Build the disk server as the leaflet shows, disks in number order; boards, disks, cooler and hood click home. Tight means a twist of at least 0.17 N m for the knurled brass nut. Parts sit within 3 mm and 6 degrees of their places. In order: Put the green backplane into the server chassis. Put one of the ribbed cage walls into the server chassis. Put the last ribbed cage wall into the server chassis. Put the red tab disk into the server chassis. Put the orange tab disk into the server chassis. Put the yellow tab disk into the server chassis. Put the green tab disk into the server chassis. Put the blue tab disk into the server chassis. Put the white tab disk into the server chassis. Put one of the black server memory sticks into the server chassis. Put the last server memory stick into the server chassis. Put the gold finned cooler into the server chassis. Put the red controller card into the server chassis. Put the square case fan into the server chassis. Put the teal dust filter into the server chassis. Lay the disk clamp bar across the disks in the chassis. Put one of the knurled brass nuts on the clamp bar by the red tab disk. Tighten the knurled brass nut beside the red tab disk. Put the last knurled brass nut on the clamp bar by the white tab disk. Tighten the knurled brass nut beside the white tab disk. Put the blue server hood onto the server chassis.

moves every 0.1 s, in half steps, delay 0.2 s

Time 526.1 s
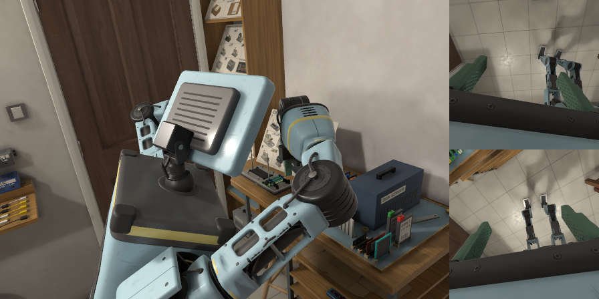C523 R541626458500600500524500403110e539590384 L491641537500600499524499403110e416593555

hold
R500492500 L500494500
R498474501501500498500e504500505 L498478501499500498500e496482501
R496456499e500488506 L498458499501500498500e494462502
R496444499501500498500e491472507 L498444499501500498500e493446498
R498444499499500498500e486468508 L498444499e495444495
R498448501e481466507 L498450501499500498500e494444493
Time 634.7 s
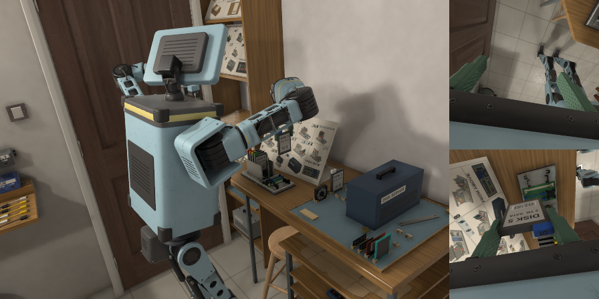C523 R549645601501600500414501449069e555586525 L447621669500600500558499419110e371567655

R426494556501500502500e461490561
R439502548
R459516532
R478526517
R491534507
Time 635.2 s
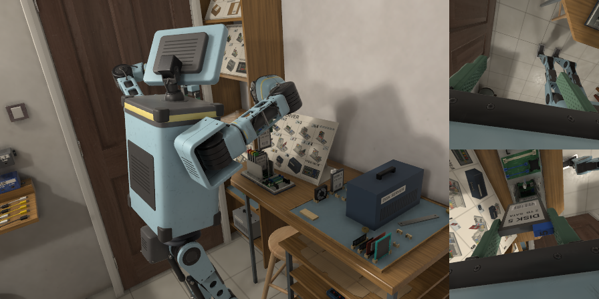C523 R531645614500600500414500449069e547585538 L447621669500600499558499419110e371567655

R498538501
R500538500
R500536500
R498538501
R499536498
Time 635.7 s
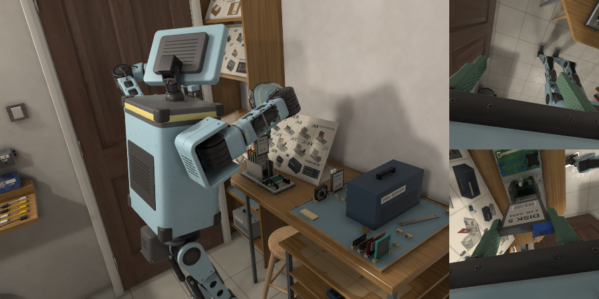C523 R530655616500600500414500449069e546591541 L447621669500600499558499419110e371567655

R499520498
R500506500
hold
hold
R499506498
R499514496499500498500
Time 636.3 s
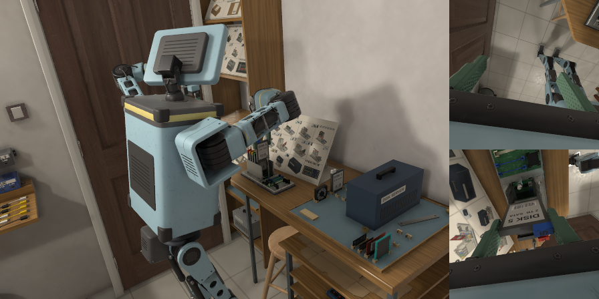C523 R530660616500600500414500449069e547593542 L447621669501600499558499419110e371567655

R499516498
R500518500
R500534500
R500548500
R500552500
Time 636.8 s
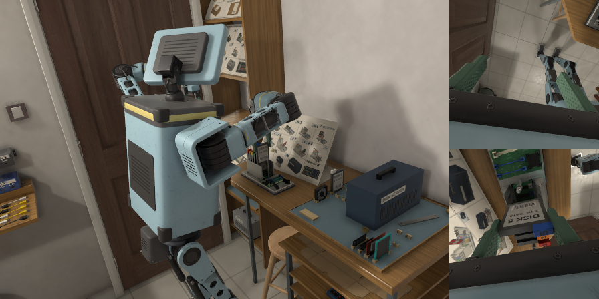C523 R530666615501600500414501449069e547596542 L447621669501600499558499419110e371567655

R500550500
R500538500
R500524500
R500516500
R500516500
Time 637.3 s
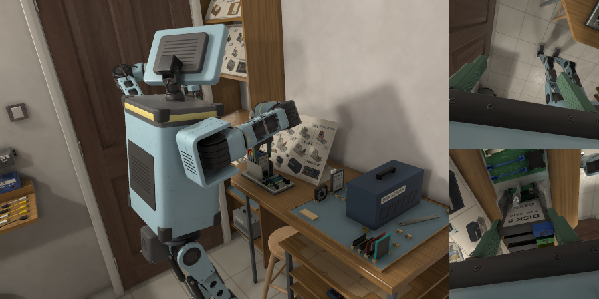C523 R530678615501600500414501449069e547603544 L447621669501600499558499419110e371567655

R500518500
R500524500
hold
hold
R500512500
R500504500
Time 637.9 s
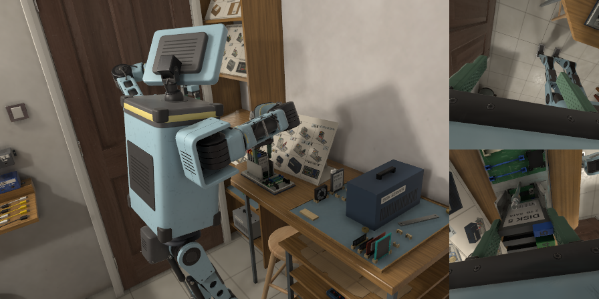C523 R529679615501600500414501449069e546603544 L447621668500600499558499419110e371567655

R500500500
R500496500
hold
hold
hold
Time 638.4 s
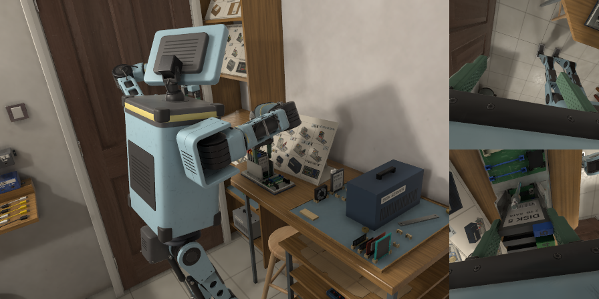C523 R529679615501600500414501449069e547603544 L447621669500600499558499419110e371567655

hold
R500498500500498500510
R500500500
R500502500500500500500
hold
R500498500
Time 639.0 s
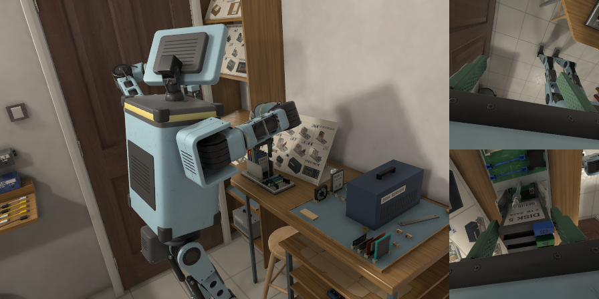C523 R530678615501600500414501448079e547603543 L447621669501600499558499419110e371567655

R499480498
R499460498
R500448500
R504446499
R518446489e506464484
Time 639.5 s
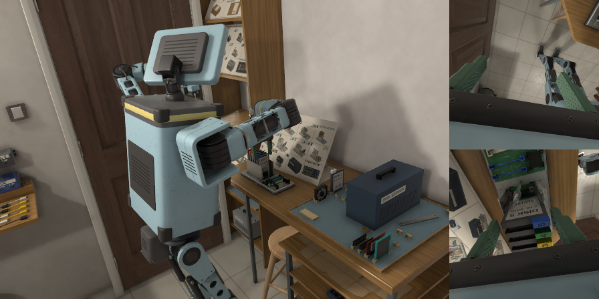C523 R529672615501600501414501449079e547600543 L447621669501600499558499419110e371567655

R533448478e515464471
R558468463
R575492450
R585498446
R585500446498500501503
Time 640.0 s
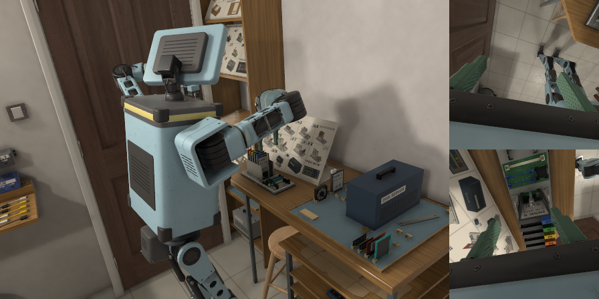C523 R539661609501600501414501449079e551592536 L447621669501600499558499419110e371567655

R582500444
R582500444
R585500446
R585502446
R585502446
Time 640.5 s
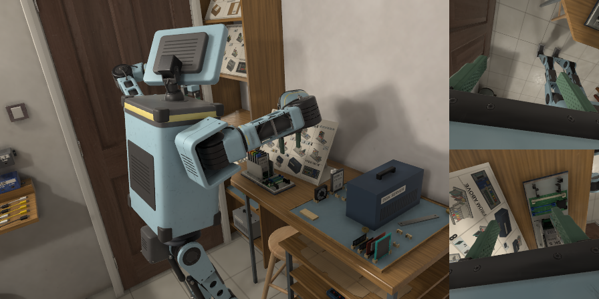C523 R564660593501600500414500449082e561594517 L447621669501600499558499419110e371567655

R583500446e513500455
R585500446e510500460
R585500446e507506465
R583498446e506508469
R579502447e504510476
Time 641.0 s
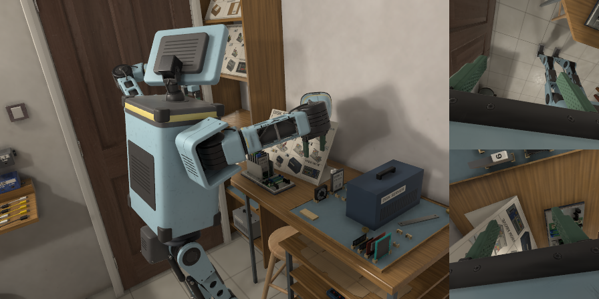C523 R585661579501600500414500449082e564595507 L447621669500600499558499419110e371567655

R565512457e505514486
R550518470500502500500e502512493
R526536482
R512536492
R503524497
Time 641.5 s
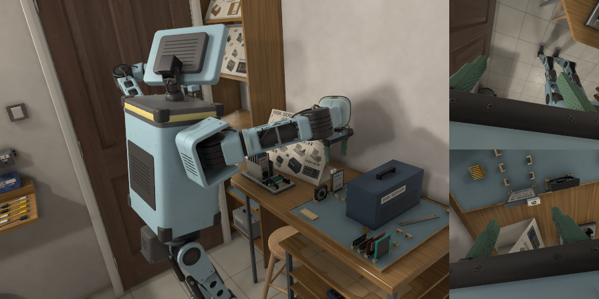C523 R603665567500600500414500449082e565599502 L447621669500600499558499419110e371567655

R500510500
hold
hold
R500518500500498500500
R500536500
R500544500
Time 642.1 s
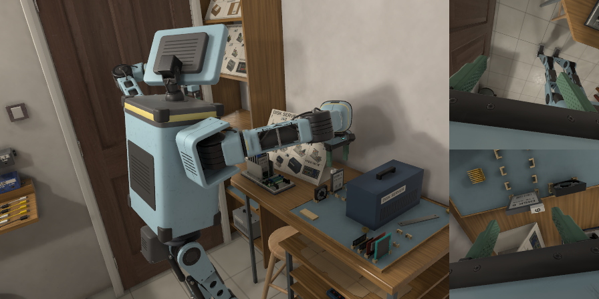C523 R604668567500600500414500449082e565601502 L447621669501600499558499419110e371567655

R501544502
R500544500
R500542500
R500532500
R500520500
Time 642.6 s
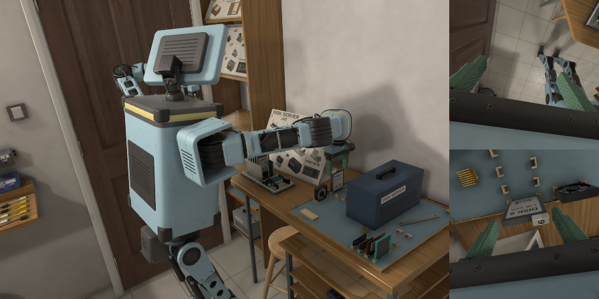C523 R604679567500600500414500449082e565606503 L447621669500600499558499419110e371567655

R500508500
hold
hold
R500500500502500499460
R500500500502500499460
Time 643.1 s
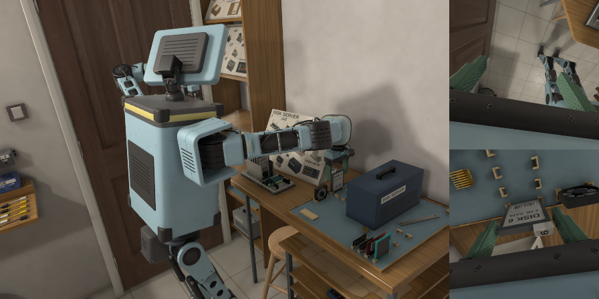C523 R604684567500600500414500449082e565609504 L447621669501600499558499419110e371567655

R500500500500500500460
R500500500500500500490
R500496500500500500490
R500486500500500500490
R500472500
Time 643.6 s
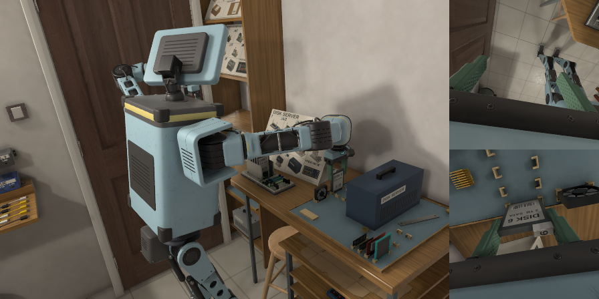C523 R604684567501600500414501449069e565609503 L447621669500600499558499419110e371567655

R500464500
R500460500
R500458500
R500470500
R500486500
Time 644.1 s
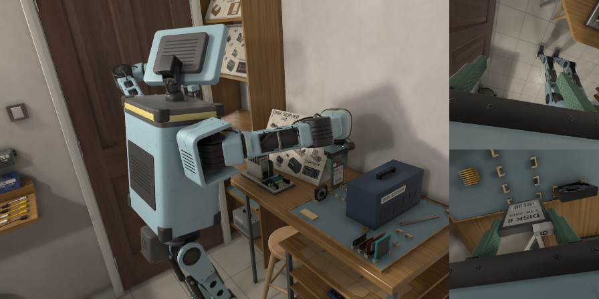C523 R604675567501600500414501449069e565604502 L447621669501600499558499419110e371567655

hold
hold
R473486516
R445470534
R430460546
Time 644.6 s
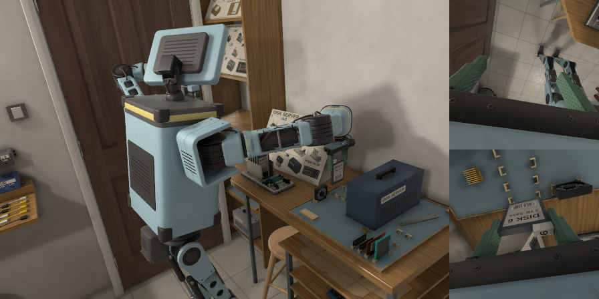C523 R602672568500600500414500449069e565603502 L447621669500600499558499419110e371567655

R423458550e494466522
R418458549
R418456549
R418456549
R419456551
